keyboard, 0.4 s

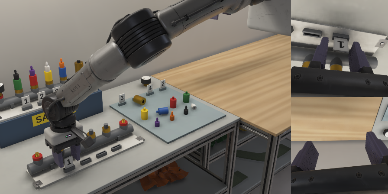R 311 371 1536, 0 100 0, -66 0 -75, 94. L -230 620 871, 0 100 0, -78 0 -63, 42. Base. Camera 1428, 0 44 90, 100 1 0

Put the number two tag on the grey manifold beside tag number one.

L> d19 r61 w33
